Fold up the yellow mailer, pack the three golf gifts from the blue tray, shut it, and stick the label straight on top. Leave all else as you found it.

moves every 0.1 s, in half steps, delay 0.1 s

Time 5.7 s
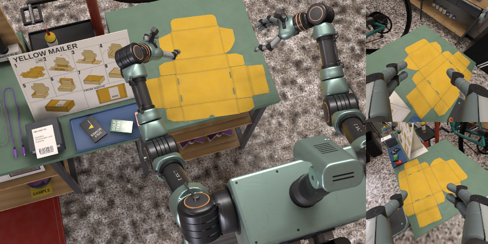C571 R575874462428569503516512598079t500452645i512547647m488547647e629846382 L491874453547569555583489445079t500549645i512453646m488453646e490845345

hold
hold
hold
hold
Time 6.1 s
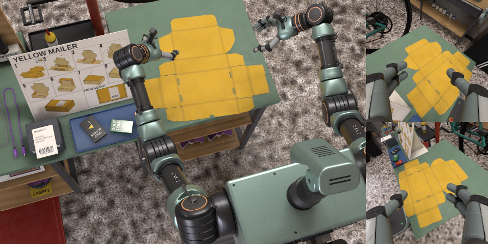C571 R575874462428569503516512598079t500452645i512547647m488547647e629846382 L491874453547569555582489445079t500549645i512453646m488453646e490845345

hold
hold
hold
hold
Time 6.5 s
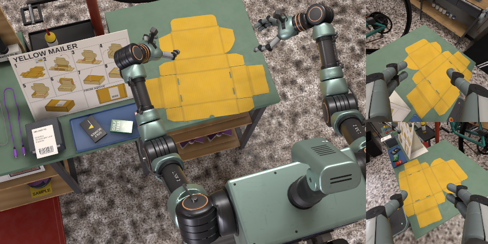C571 R575874462428569503516511598079t500452645i512547647m488547647e629846382 L491874452547569555582488445079t500549645i512453646m488453646e490845345

R501502497 L501502497
R501514497e497512503 L501514497e500510504
R501528497e497528503 L501528497e500528504
R498542496e497540503 L501540497e500538504
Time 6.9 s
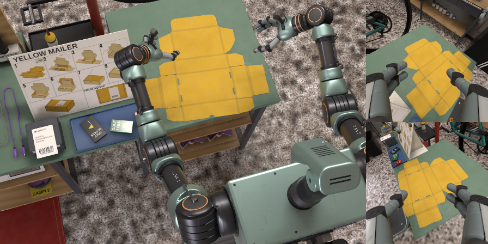C571 R575877462428569503516512598079t500452645i512547647m488547647e629849382 L491877452547569555583488445079t500549645i512453646m488453646e490848345

R499548498e497540503 L499548498e500538504
R499550498e497540503 L501550497e499540503
R501544497e497540503 L500544496e500540504
R500542496e497540503 L501542497e500540504
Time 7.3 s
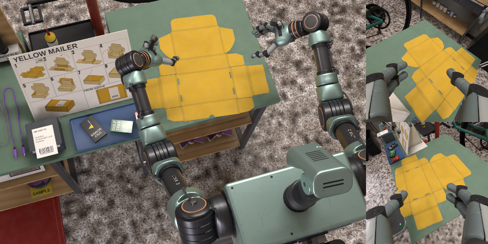C571 R575888462428569503516512598079t500452645i512547647m488547647e629858382 L491888453547569555582488445079t500549645i512453646m488453646e490858345

R500540496e497540503 L501542497e500538504
R501540497e497538503 L501540497e500538504
R499538498e498538505 L501536497e500538504
R501538497e497538503 L501538497e500538504
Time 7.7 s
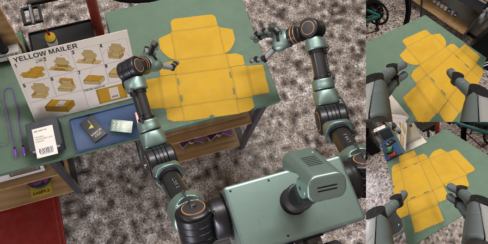C571 R575897462428569503516512598079t500452645i512547647m488547647e629867382 L491897453547569555582488445079t500549645i512453646m488453646e490867345

R501540497e497538503 L501540497e500538504
R501540497e497538503 L500540496e500538504
R499536498e497538503 L498534496e500536504
R499526498e498536505 L499526498e498536505
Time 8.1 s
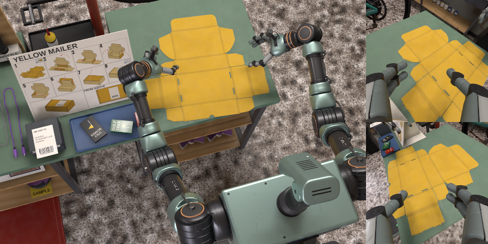C571 R575906462428569503516512598079t500452645i512547647m488547647e629876382 L491906452547569555582488445079t500549645i512453646m488453646e490876345

R501510497e498520505 L499512498e498520505
hold
R500498496
hold
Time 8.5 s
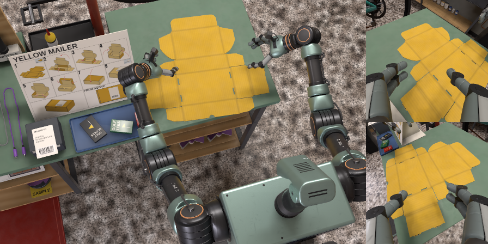C571 R575907462428569503516512598079t500452645i512547647m488547647e629879382 L491907453547569555582489445079t500549645i512453646m488453646e490879345

hold
R499542498 L501542497
R499584498 L501584497
R498606496 L500606496
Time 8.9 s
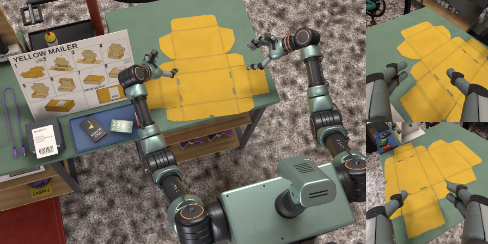C571 R575916462428569503516512598079t500452645i512547647m488547647e629880381 L491916452547569555582488445079t500549645i512453646m488453646e490880345

R499598498 L498598496
R500574496 L500574494
R500544496 L500542496
R501528497 L500528496
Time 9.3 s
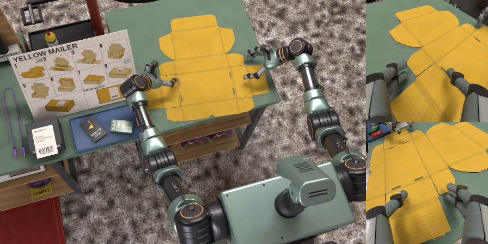C571 R575932462428569503516512598079t500452645i512547647m488547647e627880381 L491932452547569555582488445079t500549645i512453646m488453646e491879345

R501520497 L501520497
R501512497 L501512497
hold
hold
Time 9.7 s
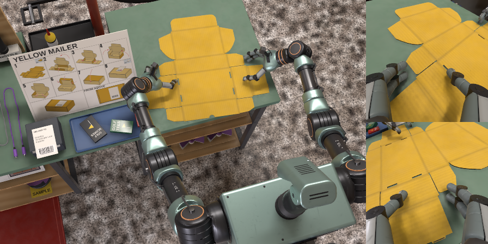C571 R575934462428569504516510598078t500452645i512547647m488547646e627879382 L491934452546569556583490445079t500549645i512453646m488453646e491878346

R495506487 L509506490m500499501
R489502479 L516502482m500498501
R487502475m500501501 L519502479m500499501
R490502476 L518504480
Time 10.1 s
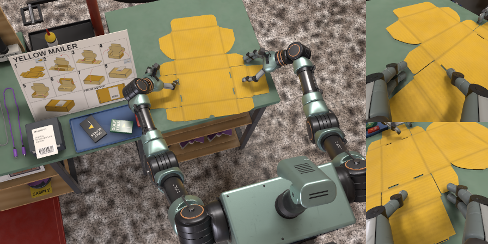C571 R573934460428569505516510598080t500452645i512547647m488550646e627883379 L493934450546569556583490445081t500549645i512453646m488449646e492882343

R504502479m500498501 L519504477m500503501
R518502482m500496501 L526504474m500504501
R531502481m500495500 L534504466m500505501
R536502476m500496500 L539504460m500506500
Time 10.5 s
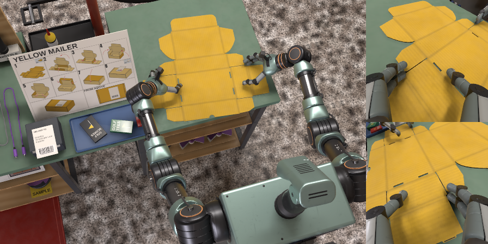C571 R576934457428569504516510598079t500452645i512547647m488549647e630886375 L497934446546569556583490445081t500549645i512453646m488449647e495888337

R538502471 L543504452m500507500
R536502467 L543504447
R533502465m500498500 L541504444m500506500
R530502463 L536504441
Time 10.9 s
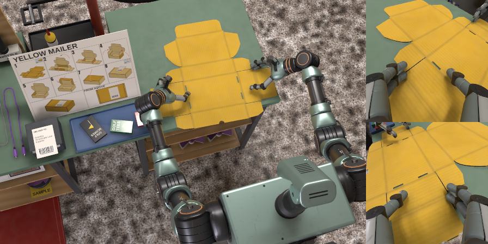C571 R583934451428569504516510598079t500452645i512547647m488547647e636890369 L506934436546569556583490445079t500549645i512453646m488452647e501896327

R523502462 L529504440
R518502464 L524502442
R512502467 L518502449
R507502471 L513502460
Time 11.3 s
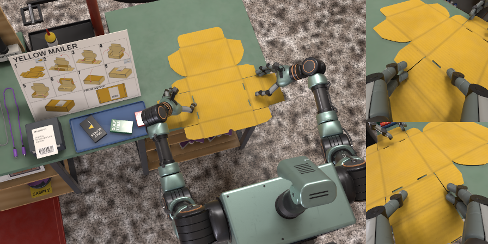C571 R587934444428569504516510598079t500451646i512547647m488547646e641894363 L510934425546569556583490445078t500549645i512453646m488454646e505901316

R502502480m500499501 L506502474m500502501
L504502488
hold
Lm500502500
R501498497 L501500497
R502480504m500497500 L494480502m500501500
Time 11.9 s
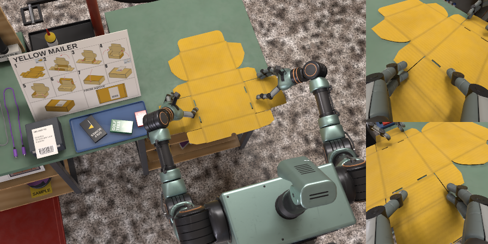C571 R587934442428569504516510598079t500451646i512547647m488548647e643895361 L511934422546569556583490445079t500549645i512453646m488454647e506902314

R503460512501498502500 L491460504
R498456520518492501500m500499500 L497462497501510502500m500499500
R490472524536482502500m500501500 L508480484503522503500
R486478523544478501500 L512488478505528502500m500498500
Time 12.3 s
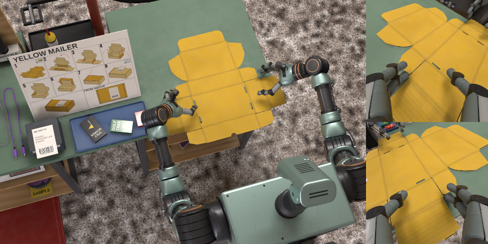C571 R587928446428569507512502599078t500451645i512547647m488546647e643893363 L511928422548570553580490441078t500549645i512453646m488454647e504901315

R486480523546478500500 L514490477505528502500
R485478526548478500500m500501500 L515492479505526502500
R485478526548478500500 L515490479507526501500
R487476525549480497500 L512490478507528501500
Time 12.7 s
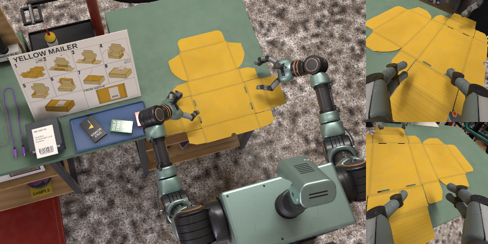C571 R584924452425565517495470595079t500451645i512547647m488547647e642893364 L514927418557568546567494426079t500549645i512453646m488453647e502901316

R488476524549480497500 L512488476507528501500
R488476524548480495500 L512488476508526499500
R488476524548480495500 L512488476508526499500
R490474522547482493500 L510488476509526501500
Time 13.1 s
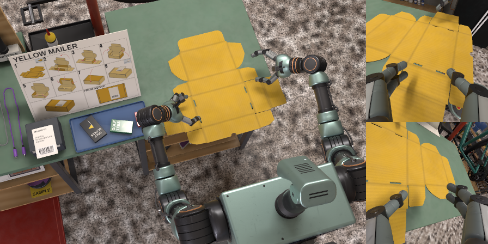C571 R581919458424559527481440577079t500451645i512547647m488547647e641893364 L517925413565566538551499414079t500549645i512453646m488453647e500901316

R490474524549482493500 L510486476511528500500
R490472524550484490500 L509486475510526498500
R491472521550484490500 L509486475510526498500
R491472521549486488500 L507486475510526498500
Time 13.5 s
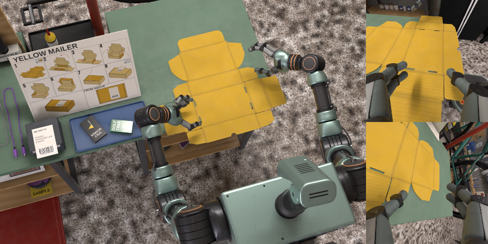C571 R579913464424553537468419549079t500451645i512547647m488547647e640894364 L519922408571564529534505406079t500549645i512453646m488453647e499901316

R492474518545486488500 L508486477510524498500
R496482510529492492500 L505492485506516500500
R499492503 L501496493
hold
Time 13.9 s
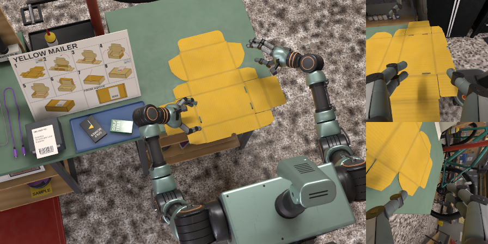C571 R578909467424547544459412523079t500451645i512547647m488547647e639894364 L520920404575562523520510403079t500549645i512453646m488453647e498900316

hold
B500499500
B501490501
B502477502
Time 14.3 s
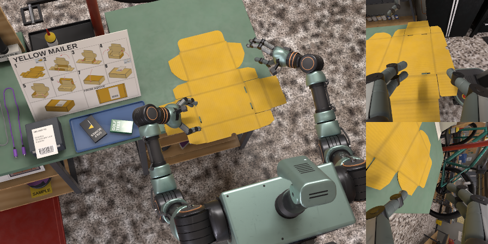C571 R579909467424547544459412523079t500451645i512547647m488547647e640894364 L520920405576561522521510403079t500549645i512453646m488453647e499900317

B504467503
B504467502
B502480501
hold
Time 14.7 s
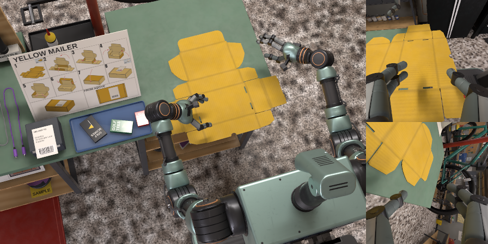C571 R591910473423547544460412524079t500451645i512547647m488547647e651894369 L534920410575562523521510403079t500549645i512453646m488453647e510900321

R483490490
hold
hold
hold
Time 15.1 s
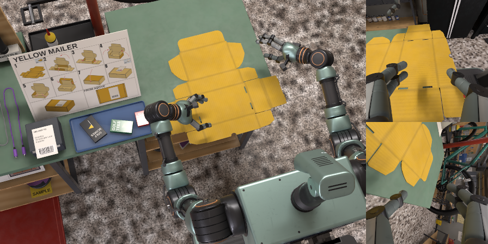C571 R587909471424547544459412523079t500451645i512547647m488547647e650894369 L530920408576561523521510403079t500549645i512453646m488453647e509900320

hold
hold
hold
hold
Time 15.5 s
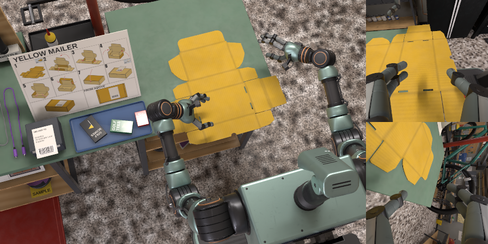C571 R589909472423547544459412523079t500451645i512547647m488547647e650894369 L531920409575562523521510403079t500549645i512453646m488453647e510900321

hold
R509476501t500506500i500495500m500495500 L500506500
R515456505t500510500m500491500 L501518502
R508460510502498506500t500504500i500495500m500496500 L500550500
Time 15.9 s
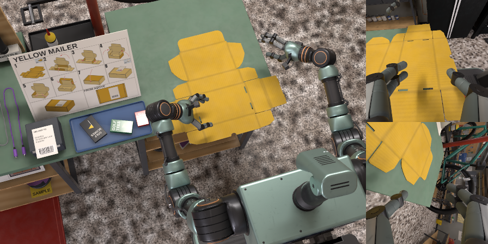C571 R590905473423547544459412523070t500456646i512544647m488543647e652893370 L531922409575562523521510403079t500549645i512453646m488453647e510900321

R498482516506498508500t500504500i500495500m500495500 L499578498
R488514518506498510500t500503500i500495500 L501572497
R482536518506500510500t500502500i500499500m500498500 L501550497503498501500
R483546522503500507500t500508499i500494499m500494499 L499522498508498503500
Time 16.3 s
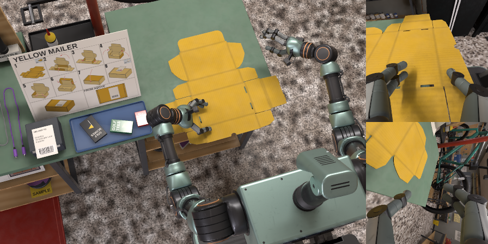C571 R588907477420540544465408520062t500460646i512540647m488539647e650892372 L531936409575561523521511403079t500549645i512453646m488453647e511901319

R485544526502502506500t500502500i500498500m500498500 L500506494515500505500
R487540525503502503500t500499500 L500504494518500506500
R485542526t500497500 L500504494518500508500
R484538524t500498500m500501500 L500504494516498506500
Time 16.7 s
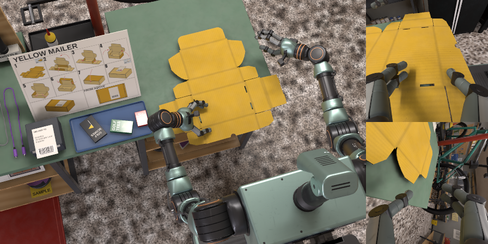C571 R586916482419537546468407518058t500462645i512538646m488537647e645889377 L531936409574561530521522405079t500549645i512453646m488452647e512902315

R483534522 L500504496515498505500
R484532518 L498504496512500504500t500499500
R479530513 L498504496510500504500
R461528499
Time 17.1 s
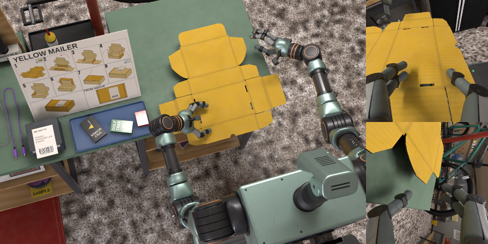C571 R582923486419537546468407518059t500461645i512538647m488538647e639884382 L531936408572559536520531407079t500549645i512453646m488452647e513903311

R439524484
R432514477
R435504479
R446496484
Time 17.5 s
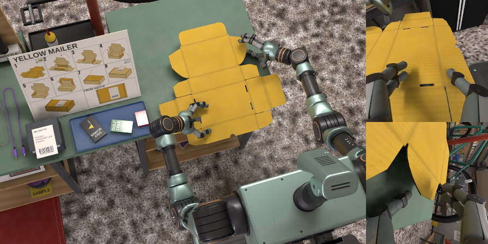C571 R569927483419537546468407518059t500461645i512538647m488538647e632885381 L531936408572559537520532408079t500549645i512453646m488452647e513904311

R460496487 Lt500499501
R479496491 Lm500500499
R494498496
hold
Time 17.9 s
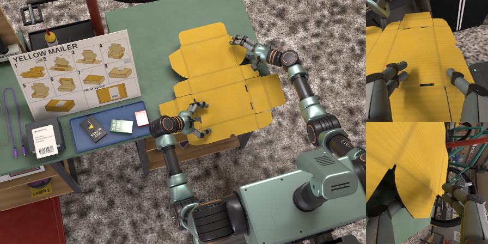C571 R563926481419537546467407518059t500461645i512538647m488538647e629886379 L531936408572559536520532408079t500549646i512453646m488452646e513904311

Lm500501500
R499498498
Lm500501501
hold
R500498500 Lt500499500
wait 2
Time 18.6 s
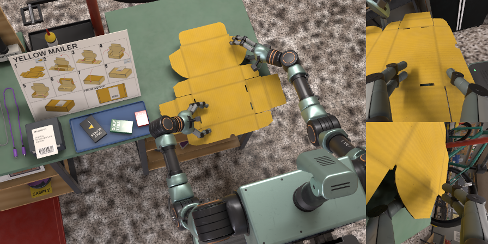C571 R563926481419537546467407518059t500461645i512538647m488538647e629886379 L531936408572559537520532408079t500549646i512453646m488452646e513904311

Lt500499499
hold
R500498500 L500506500496500500500
R499498503501498502500 L499506503483500496500m500502501
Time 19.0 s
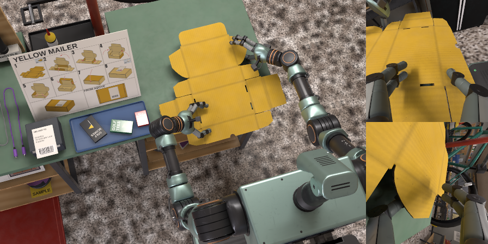C571 R563926482419537546467407518059t500461645i512538647m488538647e629886380 L531936408572559536521531407079t500549645i512453646m488452646e513904311

R500496504 L498508505475500493500
R502494504501498502500 L498508505471502493500
R503490501501498502500 L497510503471502493500
R502484499501496502500 L499512503471500493500t500499501m500502500
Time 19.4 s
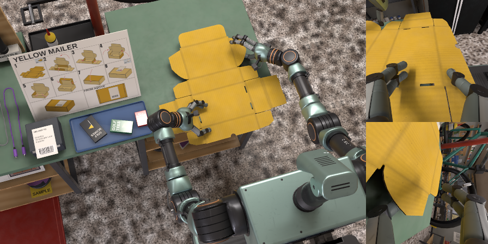C571 R564926482418536545469407517060t500460645i512538647m488538647e629885381 L531936409576561525522513403079t500549645i512453646m488452647e511901319

R505474496502494504500 L498512501476500495500
R510460492505492507500t500502500
R515452485506488510500 L500518494489500500500m500500501
R521442478505484513500t500503500 Lt500501500
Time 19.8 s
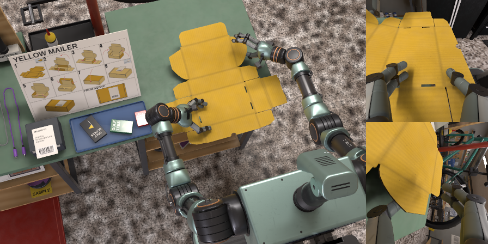C571 R565919480414530541472405513061t500460645i512538647m488538647e632886380 L531935410577560521522506403078t500548646i512453646m488454646e510900322

R524436468504480516500 Lm500499502
R527436461504474516500 L500518494m500499502
R526442452503468512500t500503500
R526450448502464510500t500504500 Lm500498502
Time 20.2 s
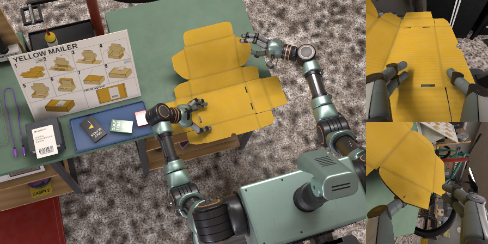C571 R571906472406520526480402505060t500460646i512538647m488538647e639887379 L531935410577560521522506403078t500549646i512453646m488454646e510900322

R524456442500462506500
R522464439501458502500
R521472435500460500500 Lm500497501
R518484434499466498500
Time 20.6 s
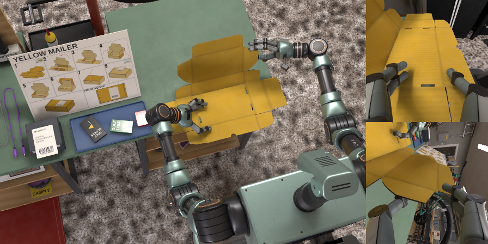C571 R575898459402518499482402499059t500461646i512538647m488538647e644886381 L531935410577561521522506403078t500549646i512453646m488454647e510900322

R517494432499474498500 Lm500496501
R516502435498480496500
R511508439500484494500
R508512447501488493500 Lm500496501
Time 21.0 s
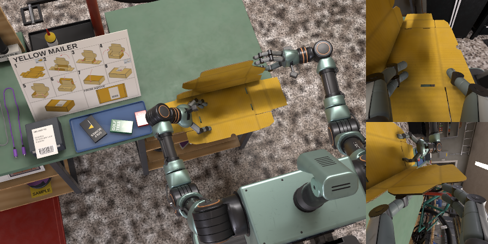C571 R579898445404521484480402496058t500463646i512538647m488538647e648889376 L531935410577560521522506403079t500549646i512453646m488453647e510900322

R504516453501492493500 Lm500496501
R500518459501496491500t500499500
R498516470501500491500 Lm500495501
R498510484t500498500
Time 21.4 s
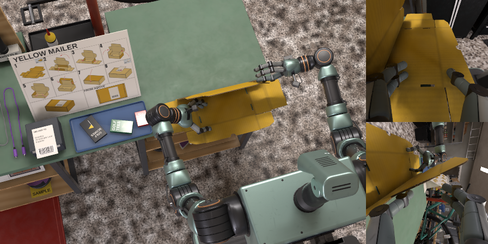C571 R580901436406527481474404494057t500464645i512538647m488538647e650893370 L531935410577561521522506403079t500549646i512453646m488453647e510900322

R498504494499500498500t500497500
hold
Rt500497500
Rt500497500
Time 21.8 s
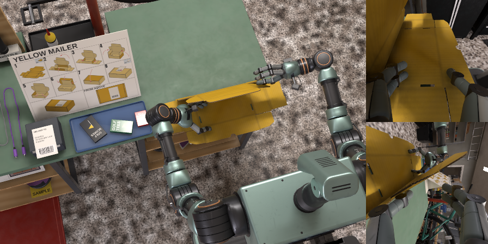C571 R579902435406527481473404494058t500462645i512538647m488538647e650894369 L531935410577560521522506403079t500549646i512453646m488453647e510900322

Rt500497500 Lm500494500
Rt500497500
Rt500497500
hold
Rt500497501
Lm500494501
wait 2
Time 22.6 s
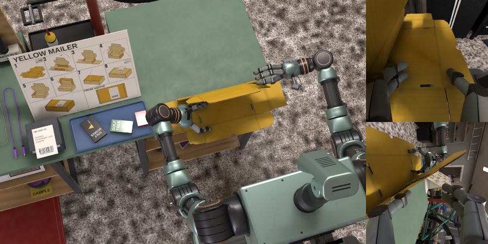C571 R579902435406527481473404494060t500460646i512538647m488538647e650894369 L531935410577560521522506403079t500549646i512453646m488453646e510900322

hold
Rt500499500
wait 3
Lm500493501
R498502501
Rt500499500
R499502503
hold
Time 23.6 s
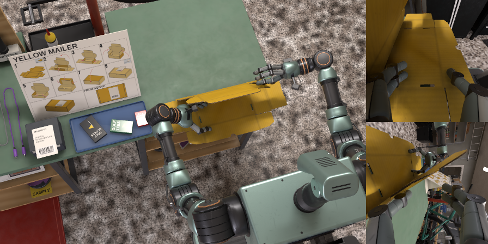C571 R579902435406527481473404494060t500461646i512538647m488538647e650894369 L531935410577560521522506403079t500549646i512453646m488453646e510900322

R498500501t500499500
R499498503
R498492516500500504500t500500499
R498484531498500510500 Lm500493502
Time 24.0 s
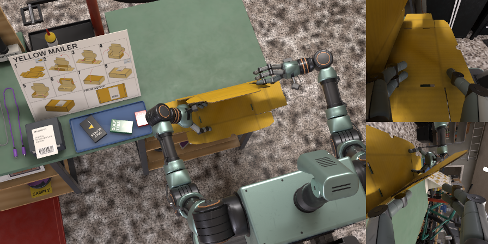C571 R579902436406527481473404494060t500461646i512538647m488538647e649893370 L531935410577560521522506403079t500549646i512453646m488453646e510900322

R494480548498504510500
R492482558498508510500
R487486566499514507500 Lm500492501
R486492564498516505500t500500501 Lm500492500
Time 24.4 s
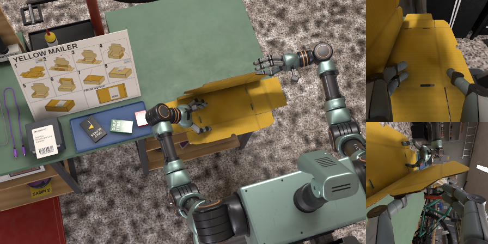C571 R578898446403520484481402497060t500461645i512538647m488538647e646888378 L531935410577560521522506403079t500549646i512453646m488453647e510900322

R490496543499512503500
R494500518
hold
hold
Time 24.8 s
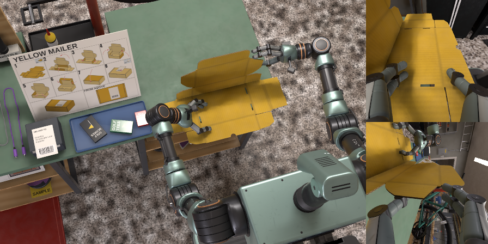C571 R577898454402518490482402498060t500461646i512538647m488538647e644885381 L531935410577560521522506403079t500549646i512453646m488453647e510900322

R491506525500514500500 Lt500496500i500505500m500499500
R485512552501526502500 Lt500495500m500503500
R489516561501532502500 Li500505500m500504500
R503518555500530500500 L498514496t500497500i500505500m500505500
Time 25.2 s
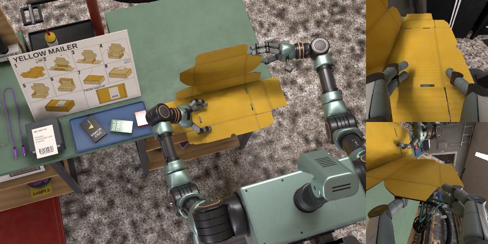C571 R575899461401517502483401500060t500461646i512538647m488538647e643885381 L531935410577560521522506403073t500545646i512456646m488454646e510900322

R534520544499526498500 L500496494i500505501m500506501
R565518531500522500500 L500478494t500496500i500505500
R590512497502514499500 L503474503489496500500t500496500i500505500
R603510461501506497500 L509480511488492503500t500496500i500505500m500505500
